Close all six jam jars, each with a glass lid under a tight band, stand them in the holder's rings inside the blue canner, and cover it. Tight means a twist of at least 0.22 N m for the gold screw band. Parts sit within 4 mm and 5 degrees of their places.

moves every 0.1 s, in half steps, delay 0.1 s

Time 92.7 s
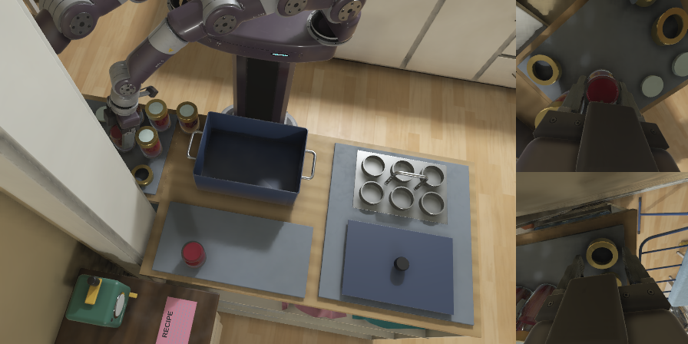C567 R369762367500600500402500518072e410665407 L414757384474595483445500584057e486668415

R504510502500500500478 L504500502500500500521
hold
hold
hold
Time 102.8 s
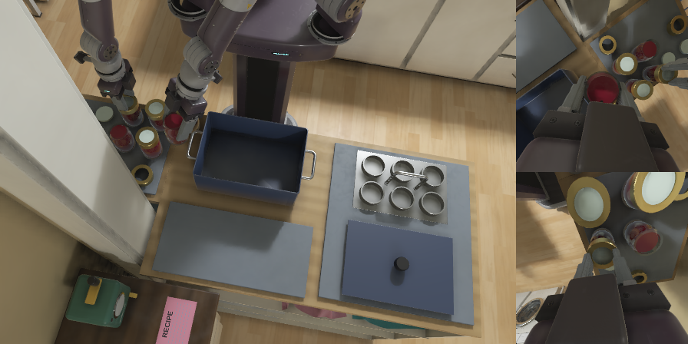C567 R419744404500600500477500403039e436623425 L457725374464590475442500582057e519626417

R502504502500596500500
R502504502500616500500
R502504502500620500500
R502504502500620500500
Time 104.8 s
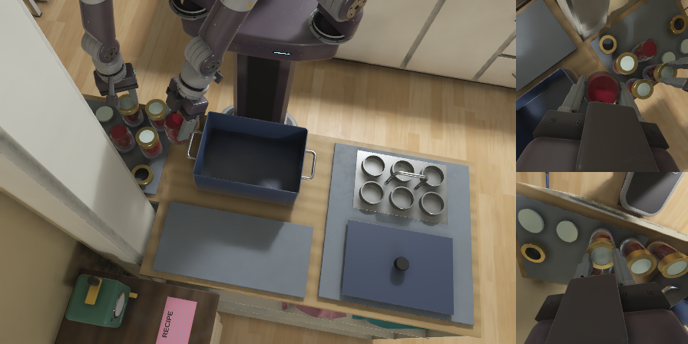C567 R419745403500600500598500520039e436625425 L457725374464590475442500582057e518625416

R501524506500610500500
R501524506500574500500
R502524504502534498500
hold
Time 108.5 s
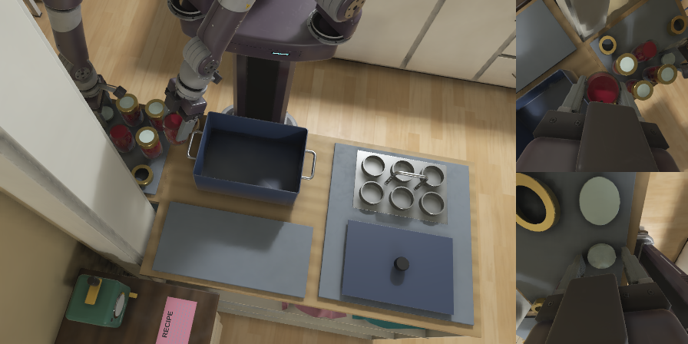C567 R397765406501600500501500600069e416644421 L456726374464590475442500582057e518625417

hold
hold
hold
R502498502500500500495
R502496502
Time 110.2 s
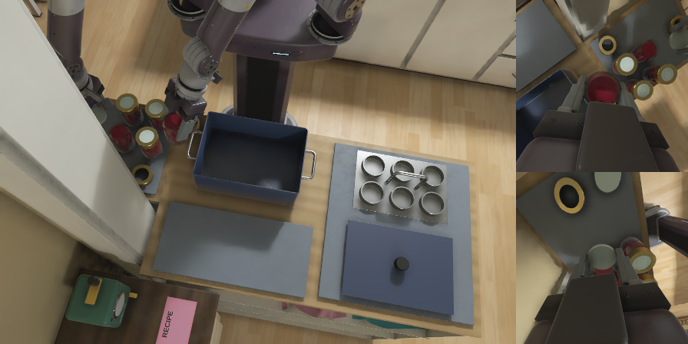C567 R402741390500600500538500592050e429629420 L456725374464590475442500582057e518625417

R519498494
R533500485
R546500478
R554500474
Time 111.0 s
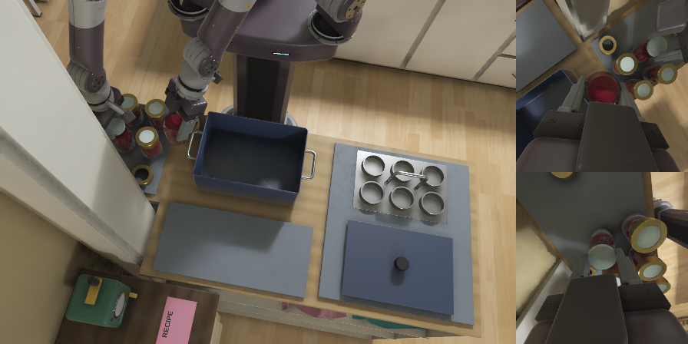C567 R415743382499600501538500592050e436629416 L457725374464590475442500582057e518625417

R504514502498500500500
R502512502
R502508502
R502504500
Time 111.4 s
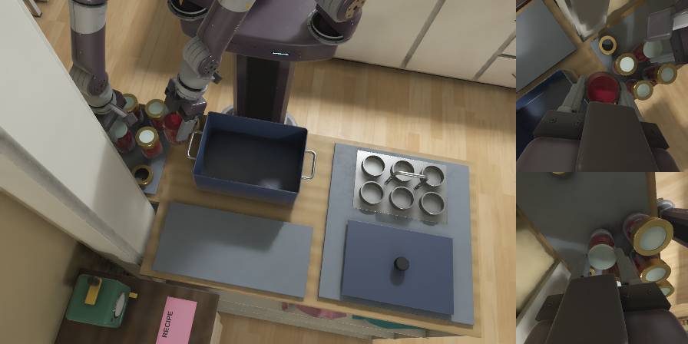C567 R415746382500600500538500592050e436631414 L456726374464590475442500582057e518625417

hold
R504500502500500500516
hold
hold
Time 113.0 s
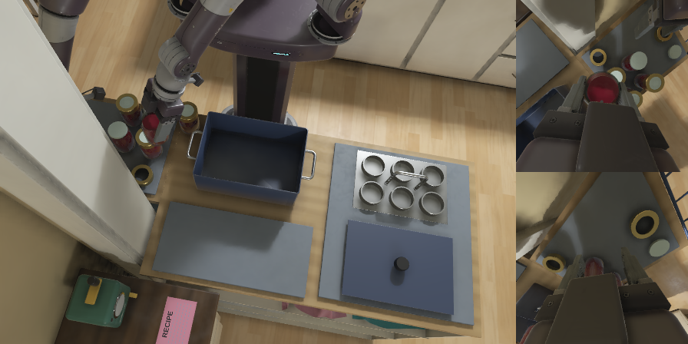C567 R393747376501600500420501560069e425639412 L441722371463590479450500587057e512629415

R444528527500388500500 L382496500500524504500
R445528536498386502500 L384496522500528504500
R448526542498388502500 L397494554498528504500
R452524544500396502500 L415494583498528502500
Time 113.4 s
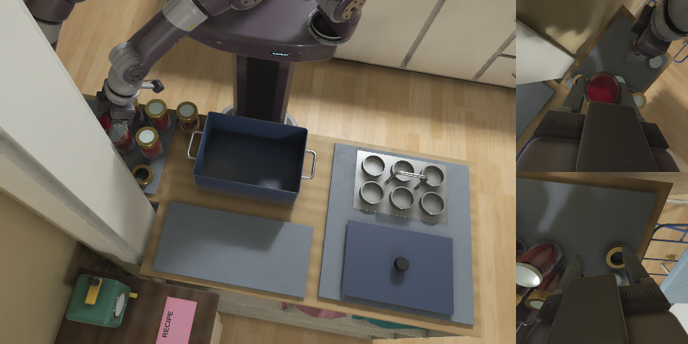C567 R381754382501600500402501480072e416646414 L416722373459590487468500595057e498643411

R463520539500418502500 L435494607500526502500
R476512526500444502503 L452500618500524502500
R491504513500472502500 L464518615500522502500
L471540606500520502500
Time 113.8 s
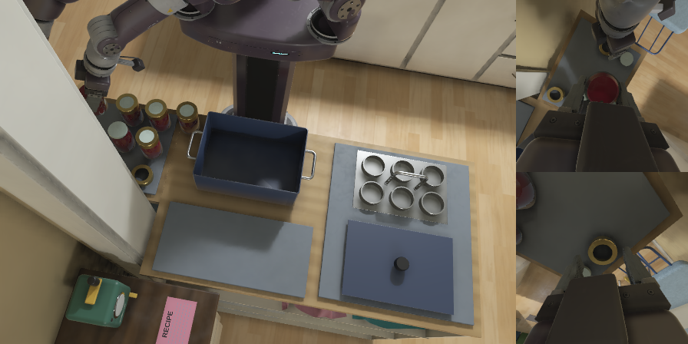C567 R373758388501600500427501432075e410650417 L402722396457590493486500599057e491649419

L482570575500514500500
L491592541502508500500
L499592516502504502500
L504576504
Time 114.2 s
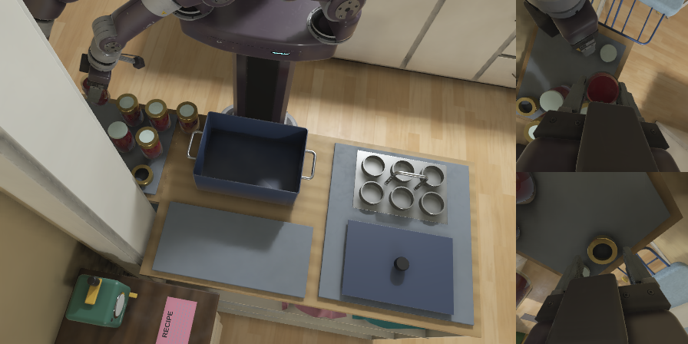C567 R373758389500600500427500431075e410650417 L398739409457590498495500600057e486657425

L506552502
L506530502
L506510500
hold
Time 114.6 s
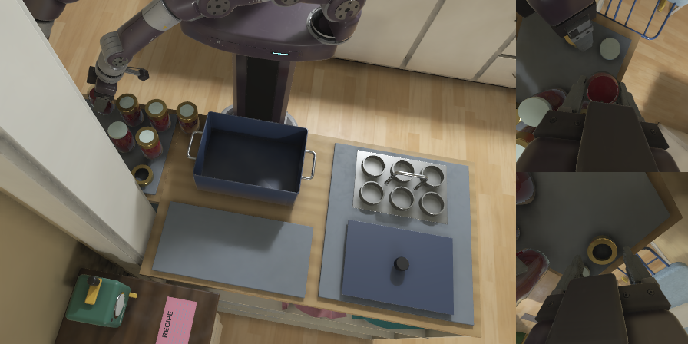C567 R373758388500600500427500431075e410650417 L398750409456590498495500600057e484665425

hold
hold
L502512502
R502498502 L502526502
R500510500 L504528502
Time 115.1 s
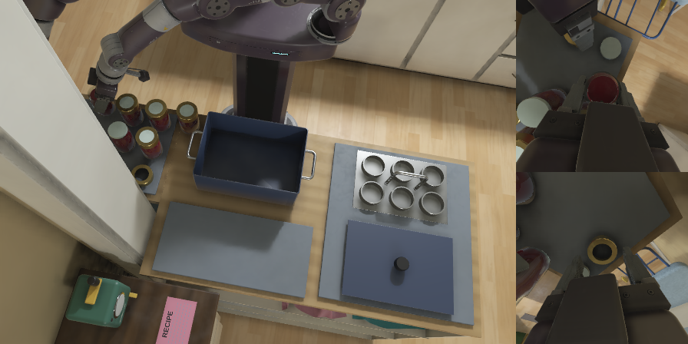C567 R373758388500600500427500431075e410650417 L398751409456590498495500600057e483667425

R500522500 L504522502
R502530502 L504516502
R502532502 L504508502
R504522502 L504500500
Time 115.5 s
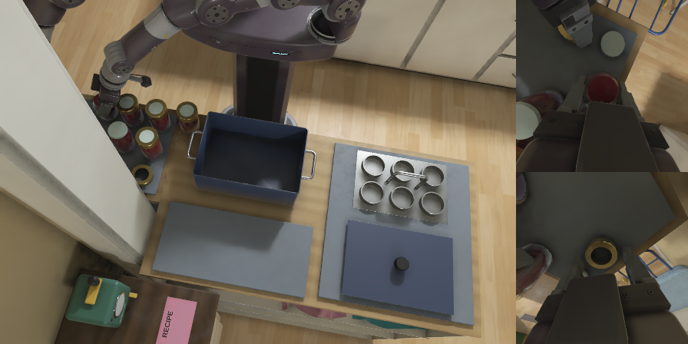C567 R373763388500600500427501431075e409654416 L398757409456590498495500600057e483671425

R504510502500500500475 L504502500500500500521
hold
hold
L502498502
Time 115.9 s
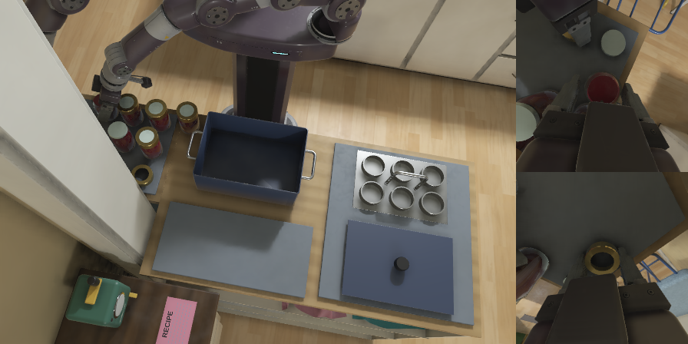C567 R373766388501600500427501431059e408656416 L398758409456590498495500600078e483672425

L502494502
L502476502
R502496500 L504454500500498500500
R502482500 L514424495500490498500
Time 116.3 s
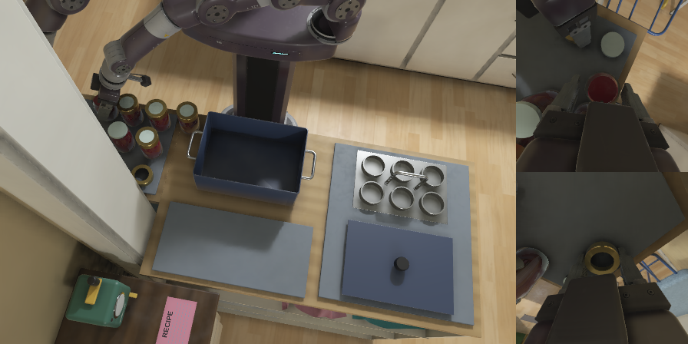C567 R373766388501600500427501431058e408656416 L398754409456590498495500600078e483670425

R504462500500496500500 L533404489500474496497
R516434501500486500500 L566412473503444492500
R530414499500472500500 L600434458505416486497
R553412494500446500500 L619456450507398485500
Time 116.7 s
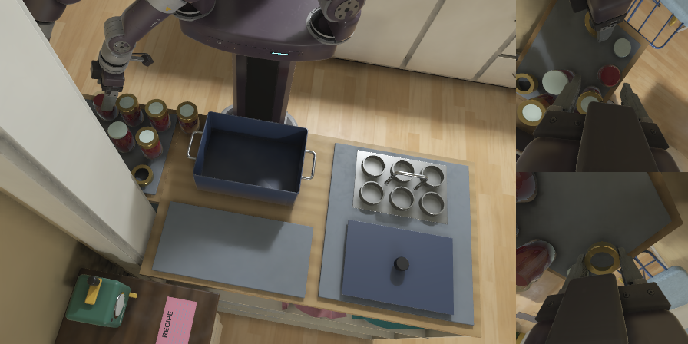C567 R374756388500600500433500426058e411650417 L408737404462592487465499594072e488653426

R575422492500420500500 L625474448509390485497
R589442489500406498500 L627484448513390487500
R595460490502400498500 L624484452515390489497
R595474490500398498500 L624482454517390491500
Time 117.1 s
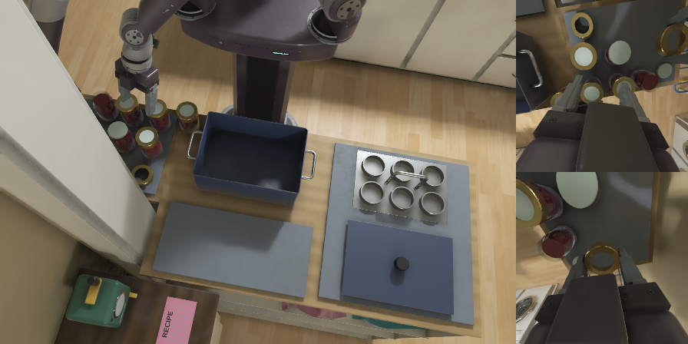C567 R391742386499600500486500401058e422635419 L434732393487596475409498540066e496640425

R593482492500400498500 L624482456516390495497
R587488493500410498500 L624482458516390501500
R575490494500424498500 L620482460516392505497
R555492495500442498500 L620482460515390507500
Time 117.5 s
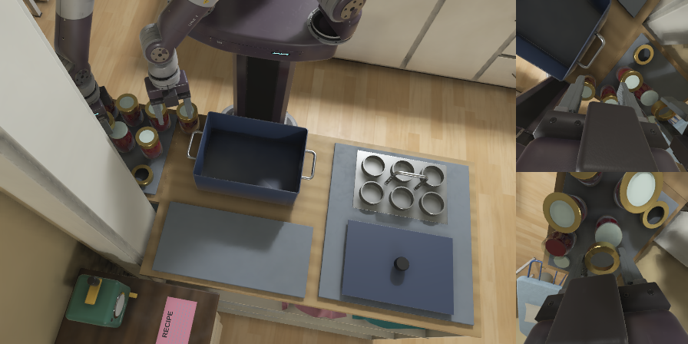C567 R409739383499600500553501415058e434628418 L459728383504599485408498461060e506633419

R534496497500464498500 L616484459513392509500
R518498501500484498500 L601486464511404509500
L585486469507418509497
L562488479503440506500
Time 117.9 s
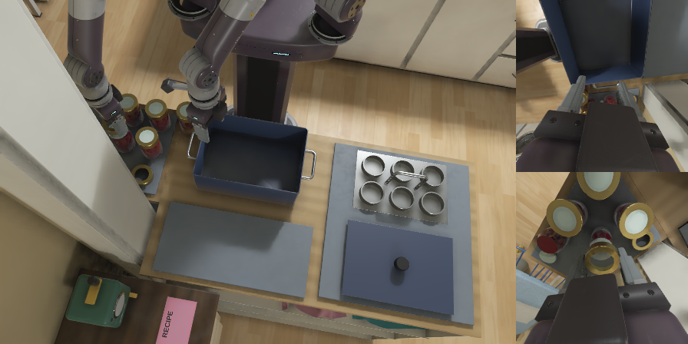C567 R415738382500600500571500430058e438626418 L482725374503600499459500409057e519626412

L539492487502462504500
L521496494500482502500
hold
hold
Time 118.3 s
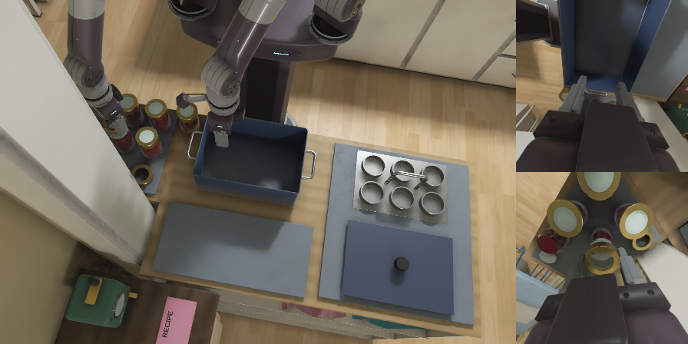C567 R415738383500600500571500430058e438626418 L489724371500600500483500402057e526623410

hold
hold
R502512502
R502524504
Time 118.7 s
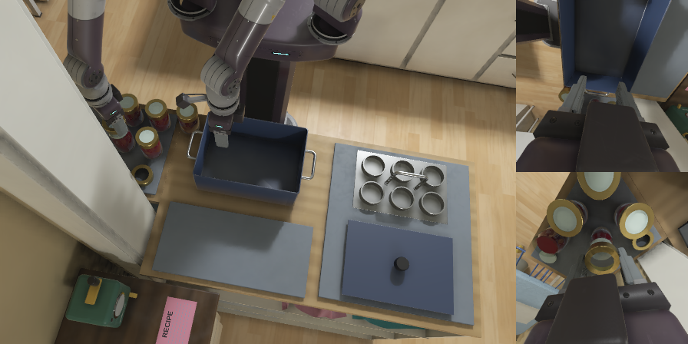C567 R415738382500600500571500430058e438626418 L488724371500600500482500402057e526623410

R500524504
R502520502
R504516502
R502510502
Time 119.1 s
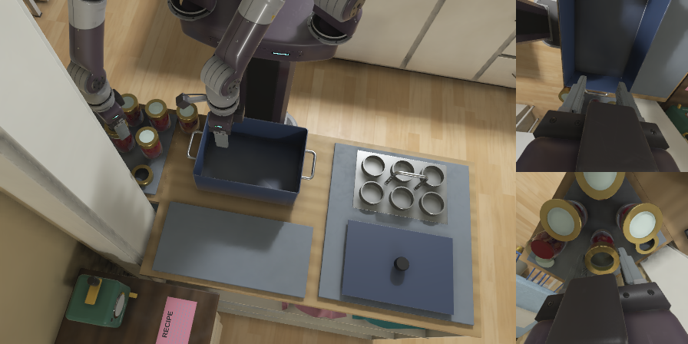C567 R415744383500600500571500430058e436630415 L488724371500600500482500402057e526623410

R502504502
hold
hold
R502508502 L524500504
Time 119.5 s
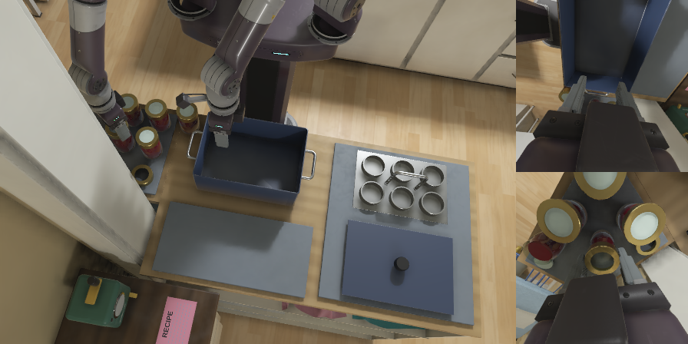C567 R415745383500600500571500430058e436631415 L488724371500600500482500402057e526623410

R502514502500508502500 L549504508500500502500
R504510502500548502500 L578506508
R504510502502594500500 L598508508502500504497
R502506500500614500500 L614510507502500504500
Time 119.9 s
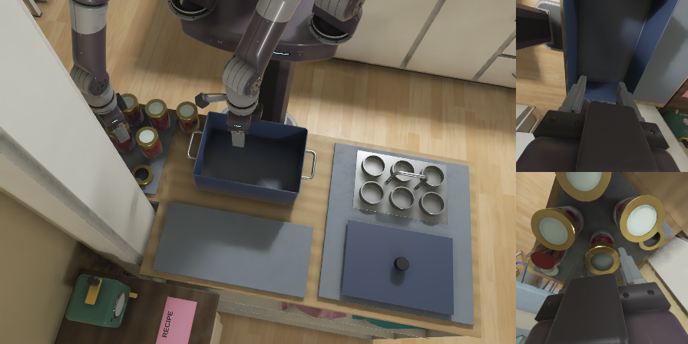C567 R415747383500600500551500414058e435632414 L501725372498600500482500402057e531621411

R504506500500618500500 L626512506502498502500
R504506500500620502500 L632512505502498502500
R502506500500620502500 L630512501500500504500
R502506500498620500500 L629514497500500502500
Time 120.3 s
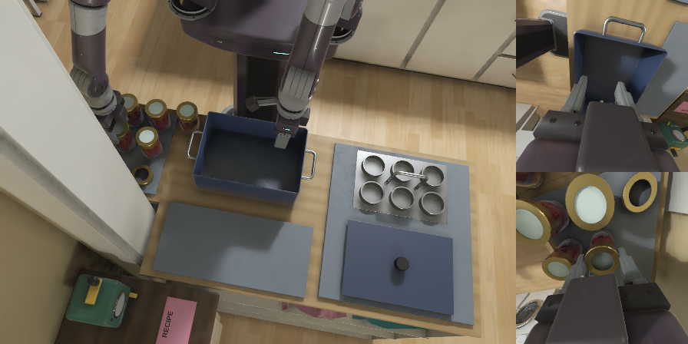C567 R415747383500600501456501410058e435632414 L531729372493600501483500401054e548617413

R502506500498620500500 L629514493502500502496
R502506500500620500500 L629514489502500502500
R502506500500622500500 L630514485502500502495
R500506500500620502500 L628514481500500502500
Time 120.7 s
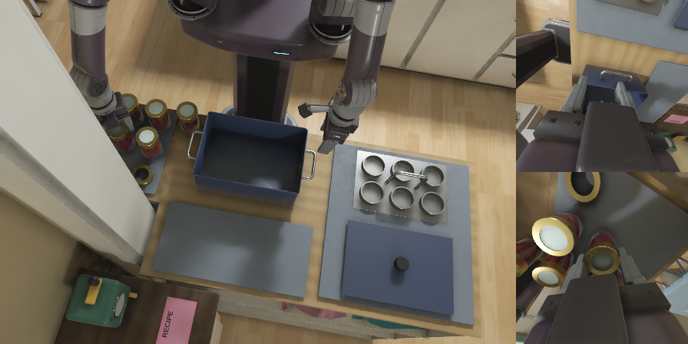C567 R415747383501600500402501479058e435632414 L558732369489599502483500401049e561619409

R500506500500618500500 L628514479500500500500
R500506500500618500500 L627514474500500500500
R500506500500622500500 L627514472502500502500
R500506502500622500500 L623514468502500502500
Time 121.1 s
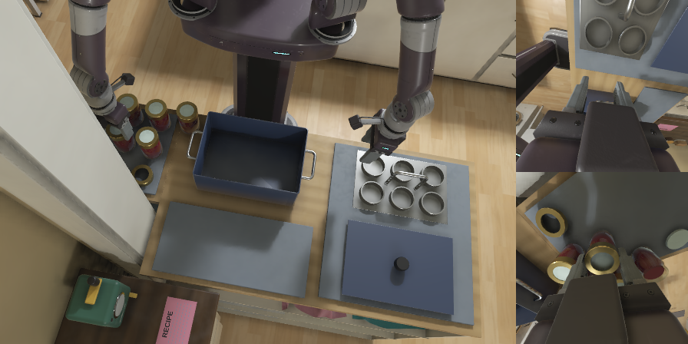C567 R415747382500600500416500554058e435632414 L582734364486599502483500401049e572623405

R500506502500620500500 L619514466500500502497
R500506502500620500500 L605512469500500500500
R500506502500620500500 L584508475500500500500
R500506502500622500500 L560504481
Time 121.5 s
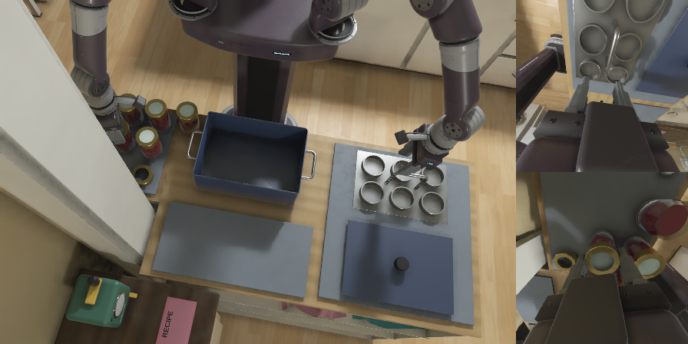C567 R415748382500600499489500599058e435632414 L606737357483598503483500401046e587632398

R500506504500622498500 L539502485
R500506504500620498500 L519500492
R500506504500620498500
R500506504500620498500 L498498502500500500500
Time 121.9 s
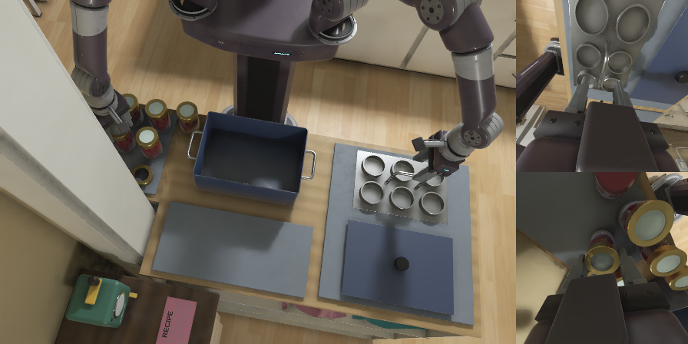C567 R415748382499600500572501570058e435632414 L613738354483598503483500401046e593637396

R500506504500612498511 L498498502
R500504504500570498500
R500502502500526500500
hold
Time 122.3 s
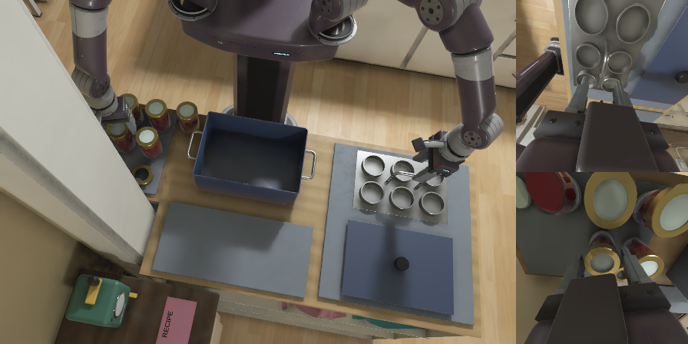C567 R415749383500600500599500513069e435633413 L613738354483598503483500401046e593637396

R500498502500490500500
R500496502500448500500
R500496502500406500500
R500496500500386498500
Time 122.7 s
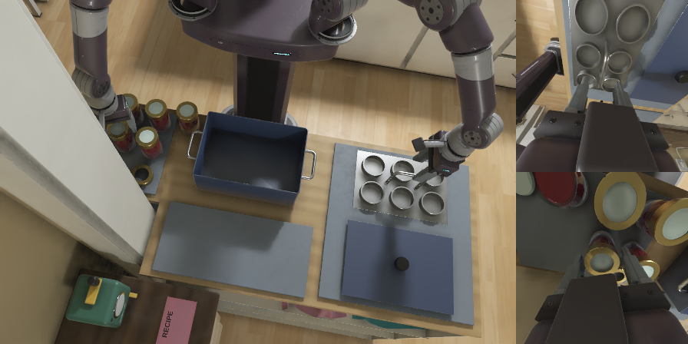C567 R415748383499600500593500537069e435633413 L613738354483598503483500401046e593637396

R498494500500380498500
R498490502500382500500
R500486502500382500500
R500484502500382498500
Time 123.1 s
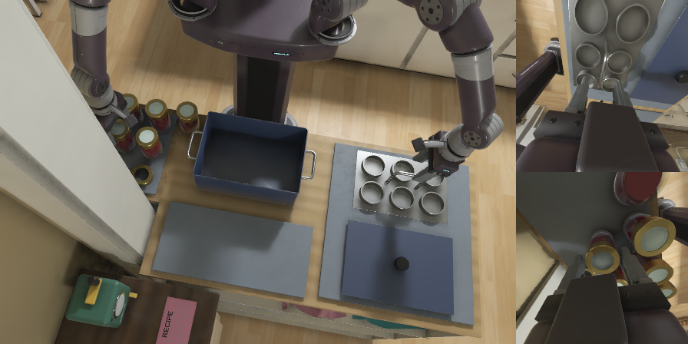C567 R415746382499600500519500598069e435631414 L613738354483598503483500401046e593637396

R500482502500380498500
R500484502500382500500
R500484502500380500500
R500490502500380498500
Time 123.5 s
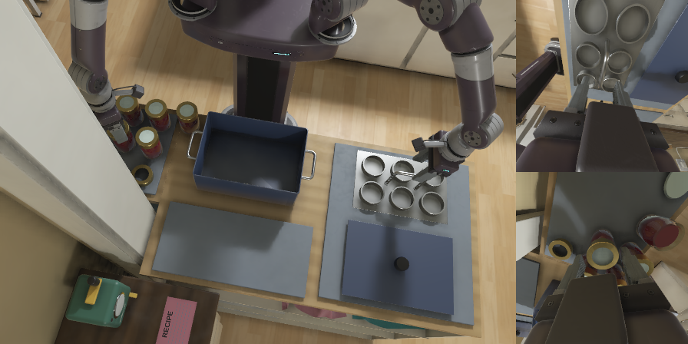C567 R415743382500600500443500582069e436630415 L613738354483598503483500401046e593637396

R498496502500384498470
R498500502500384500500
R498500502500382500500
R500498504500380500500
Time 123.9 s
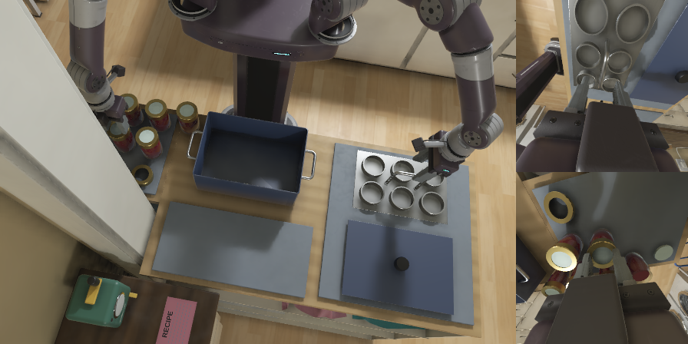C567 R415743382500600500400500508039e436629416 L613738354483598503483500401046e593637396

R500498504500380500500
R500498502500380500500
R500500502500380500500
R500502502500380500500
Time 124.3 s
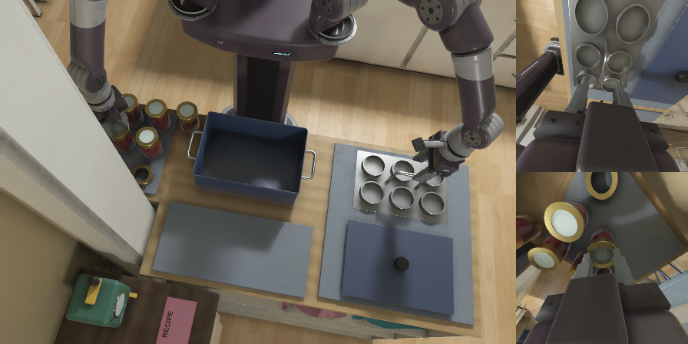C567 R415743382500600501432500426039e436629416 L613738354483598503483500401046e593637396

R500504502500390500500
R498502502498430500500
R498498502498476500500
hold
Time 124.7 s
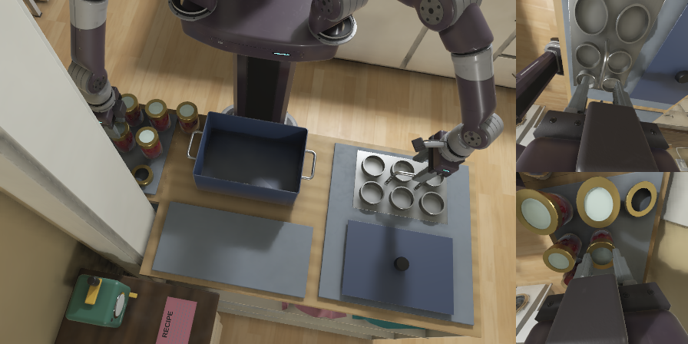C567 R415743382500600500490500401039e436630415 L613738354483598503483500401046e593637396

hold
R500500502
hold
R498500502 L498498502
R496502502 L496498502
hold
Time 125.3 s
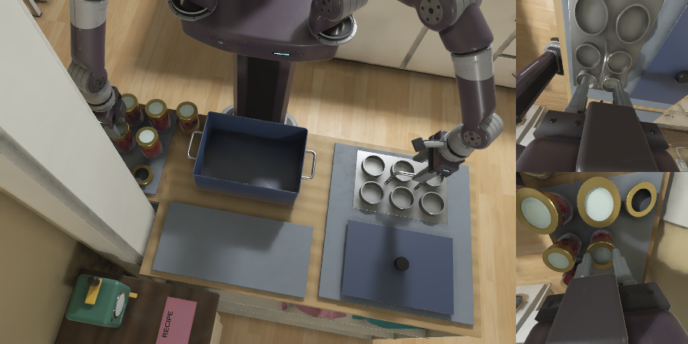C567 R415743382500600500490500401039e436630416 L613738354483598503483500401046e593637396

hold
hold
R500502504500508500500
R500504504500550500500
